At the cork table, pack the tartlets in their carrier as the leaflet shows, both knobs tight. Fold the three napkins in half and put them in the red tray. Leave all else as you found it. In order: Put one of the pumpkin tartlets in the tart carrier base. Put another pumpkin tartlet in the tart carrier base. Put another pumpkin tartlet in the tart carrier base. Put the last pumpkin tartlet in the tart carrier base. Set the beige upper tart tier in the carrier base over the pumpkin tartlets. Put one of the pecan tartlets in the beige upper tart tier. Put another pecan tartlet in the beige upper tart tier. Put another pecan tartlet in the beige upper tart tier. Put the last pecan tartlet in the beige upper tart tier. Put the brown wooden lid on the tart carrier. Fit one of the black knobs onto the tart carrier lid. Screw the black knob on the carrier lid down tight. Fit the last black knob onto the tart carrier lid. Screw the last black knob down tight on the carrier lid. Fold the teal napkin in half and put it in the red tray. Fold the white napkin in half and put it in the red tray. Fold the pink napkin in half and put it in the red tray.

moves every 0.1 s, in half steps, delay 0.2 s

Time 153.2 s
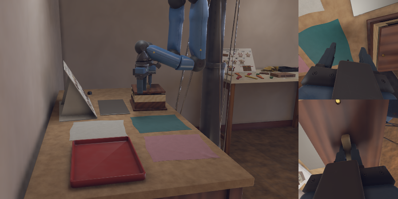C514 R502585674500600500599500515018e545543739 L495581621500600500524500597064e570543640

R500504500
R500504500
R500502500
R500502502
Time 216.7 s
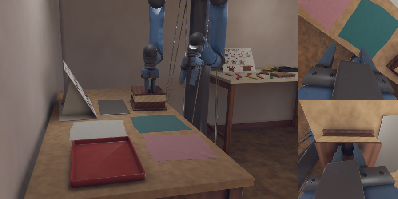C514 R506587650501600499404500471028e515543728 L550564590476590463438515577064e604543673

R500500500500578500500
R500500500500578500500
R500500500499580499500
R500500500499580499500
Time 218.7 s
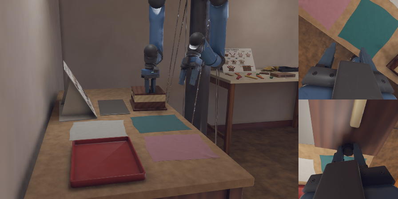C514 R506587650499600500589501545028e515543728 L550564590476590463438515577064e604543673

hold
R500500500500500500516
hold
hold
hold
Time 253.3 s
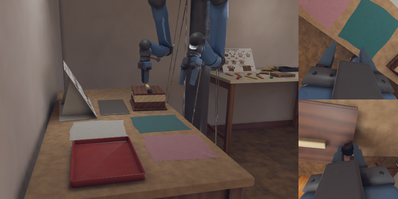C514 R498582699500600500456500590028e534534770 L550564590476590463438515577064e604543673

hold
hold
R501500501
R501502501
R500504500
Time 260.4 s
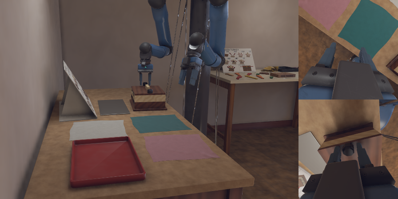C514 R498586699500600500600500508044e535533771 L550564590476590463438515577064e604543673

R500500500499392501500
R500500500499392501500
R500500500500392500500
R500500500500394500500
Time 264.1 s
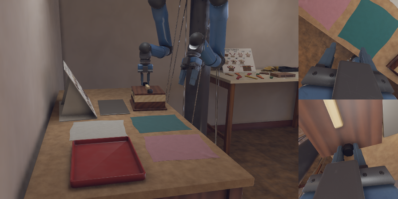C514 R498586699501600500400501496028e535533770 L550564590476590463438515577064e604543673

R500500500500530500500
R500500500500530500500
R500500500500532500500
R501500501500532500500
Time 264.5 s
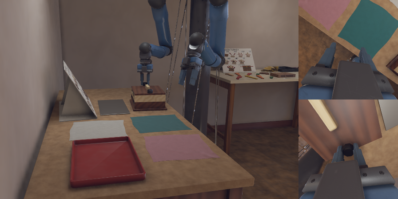C514 R498586699501600500402501517028e535533770 L550564590476590463438515577064e604543673

R501500501500530500500
R500498500500530500500
R500498500500530500500
R500498500500530500500
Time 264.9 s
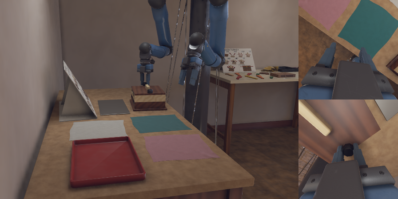C514 R498586699500600499408500540028e535533770 L550564590476590463438515577064e604543673

R500498500500530500500
R500498500500530500500
R500498500499530499500
R500498500499530499500
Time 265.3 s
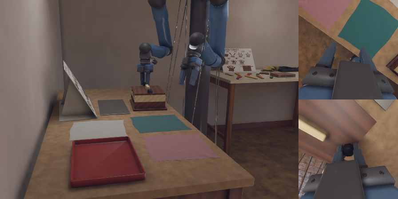C514 R498586699500600499420500560028e535533770 L550564590476590463438515577064e604543673

R500498500500530500500
R500498500500530500500
R500498500500526500500
R500498500500516500500
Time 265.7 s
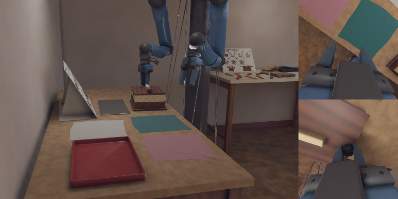C514 R498586699500600499436501577028e535533770 L550564590476590463438515577064e604543673

hold
hold
R500498500500508500500
R500498500500536500500
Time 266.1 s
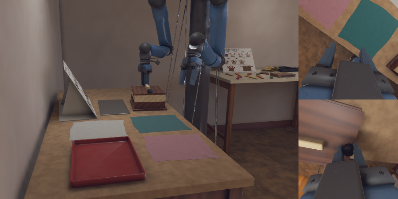C514 R498586699500600499446501584028e535533770 L550564590476590463438515577064e604543673

R500498500500562500500
R500498500499572499500
R500498500499574499500
R500498500500574500500
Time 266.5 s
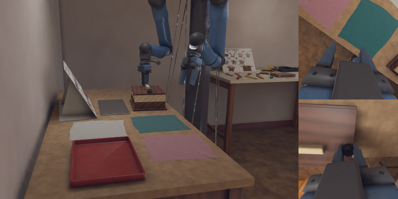C514 R498586699500600499469501595028e535533770 L550564590476590463438515577064e604543673

R500498500500572500500
R501498501499572499500
R501498501499574499500
R501498501500574500500
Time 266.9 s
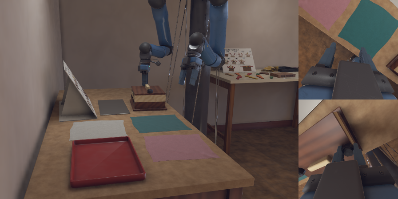C514 R498586700500600499524501597028e535533771 L550564590476590463438515577064e604543673

R500498500500574500500
R500498500499574499500
R500498500500574500500
R501498499500572500500
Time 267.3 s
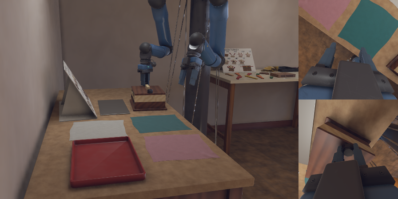C514 R498587700499600499572501569028e535533771 L550564590476590463438515577064e604543673

R501498499499572499500
R501498499499564499500
R500498500500538500500
hold
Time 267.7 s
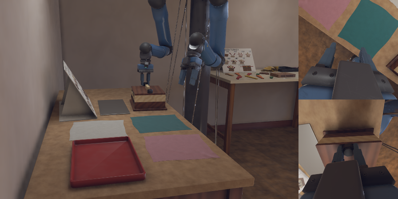C514 R498587700499600499598501521028e535533771 L550564590476590463438515577064e604543673

hold
R500500500500500500516
hold
hold
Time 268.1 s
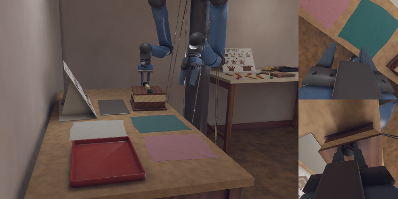C514 R498587700499600499600501504028e535533771 L550564590476590463438515577064e604543673

hold
hold
hold
R500500500500486500500
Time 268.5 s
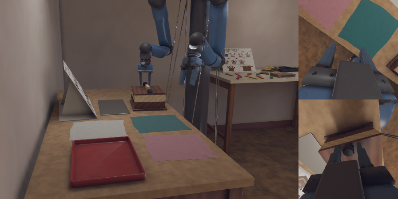C514 R498587700499600499600501504044e535533771 L550564590476590463438515577064e604543673

R500500500500446500500
R500498500500410500500
R500498500500396500500
R501500499500392500500
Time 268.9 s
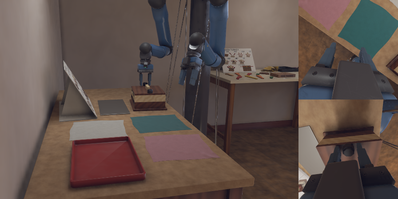C514 R498587700500600499595501531044e535533771 L550564590476590463438515577064e604543673

R501500499499392501500
R500500500499392501500
R501500501500392500500
R500500500500392500500
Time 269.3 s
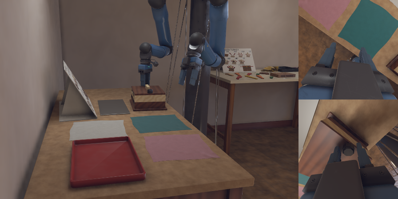C514 R498587699500600499543501590044e535533771 L550564590476590463438515577064e604543673

R500500500500392500500
R500500500500392503500
R500498500500392503500
R500498500500394500500
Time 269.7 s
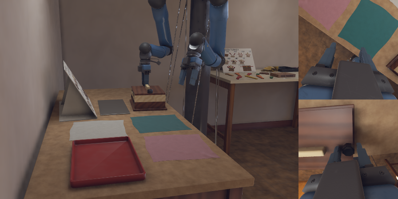C514 R498587699501600499463501593044e536533771 L550564590476590463438515577064e604543673

R500500500500394500500
R500500500500392500500
R499500501500394500500
R497500500500430500500
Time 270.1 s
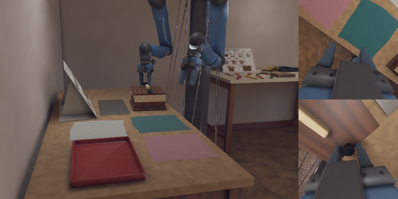C514 R498587699501600499412501547044e535533770 L550564590476590463438515577064e604543673

R500500500500472500500
hold
hold
hold
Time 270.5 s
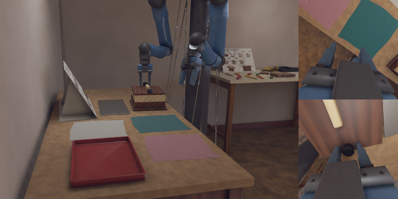C514 R498587700502600500400502495044e535534770 L550564590476590463438515577064e604543673

R500498500499500501493
hold
hold
hold
R500500500503500500493
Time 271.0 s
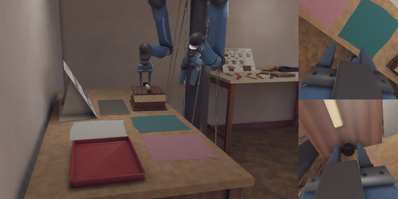C514 R498586700501600499400501495038e536533770 L550564590476590463438515577064e604543673

hold
R500500500500500500493
hold
hold
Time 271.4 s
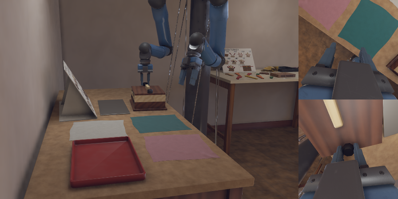C514 R498586699501600500400501495029e535534770 L550564590476590463438515577064e604543673

hold
R500500500500500500493
R500500500500500500504
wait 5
R500500500500512500500
R500500500500544500500
R500500500499570499500
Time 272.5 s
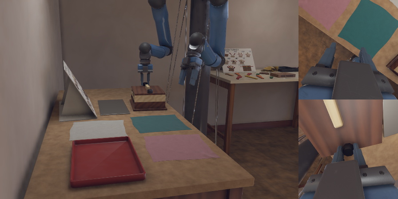C514 R498586699501600500400501497028e535533770 L550564590476590463438515577064e604543673

R500500500499578499500
R500500500500578500500
R500500500500578500500
R500500500499578499500
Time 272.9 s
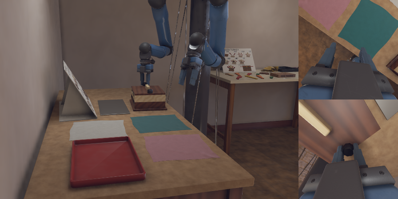C514 R498587699500600499411501546028e535533770 L550564590476590463438515577064e604543673

R500500500499578499500
R500500500500578500500
R500500500499580499500
R500500500499580499500
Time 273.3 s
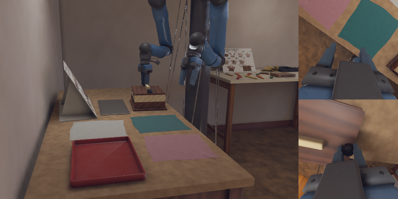C514 R498587699500600499452501588028e535533771 L550564590476590463438515577064e604543673

R500500500499578499500
R500500500499578499500
R501500499499578499500
R501500499499578499500
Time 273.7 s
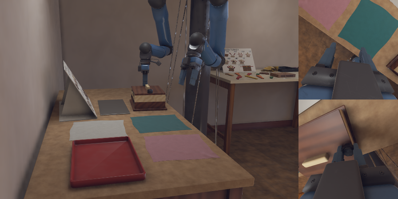C514 R498587700500600499510501600028e535533771 L550564590476590463438515577064e604543673

R501500499499578499500
R500500500499578499500
R500500500500580500500
R500500500500580500500
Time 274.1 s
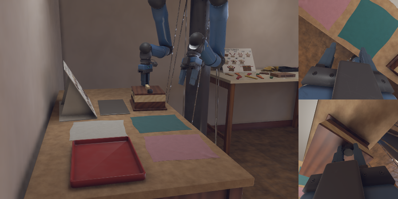C514 R498587700499600499564501577028e535533771 L550564590476590463438515577064e604543673

R500500500499578499500
R500500500499578499500
R500500500500566500500
R500500500500536500500
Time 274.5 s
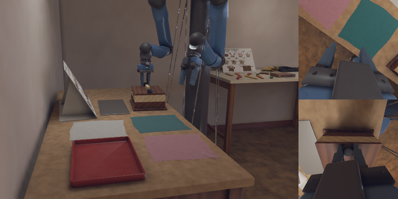C514 R498587700499600499596501527028e535533771 L550564590476590463438515577064e604543673

hold
hold
R500500500500500500516
hold
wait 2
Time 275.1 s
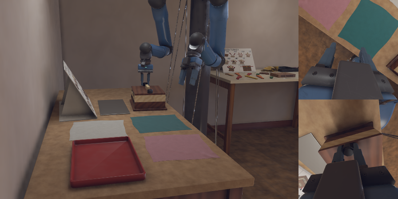C514 R498587700499600499600501504028e535533771 L550564590476590463438515577064e604543673

hold
hold
hold
R500500500500484500500
R500500500500442500500
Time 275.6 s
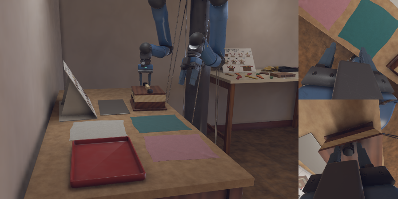C514 R498587700499600499600501504044e535533771 L550564590476590463438515577064e604543673

R500498500500406500500
R500498500500394500500
R500500500499392501500
R501500499499392501500
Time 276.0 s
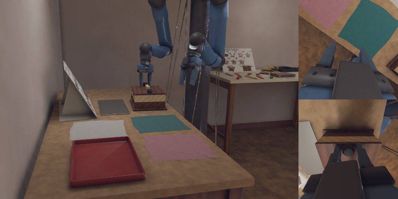C514 R498587700499600499591501542044e535533771 L550564590476590463438515577064e604543673

R501500499500392500500
R500500500500392500500
R500500500500394500500
R500500500500394503500
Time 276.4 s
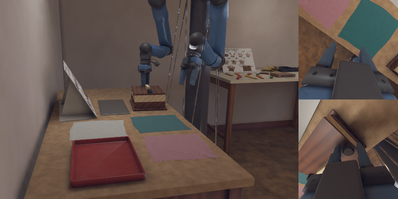C514 R498587699500600498531502595044e535533771 L550564590476590463438515577064e604543673

R500500500500392503500
R500498503500392500500
R499498501500392500500
R500500500500392500500
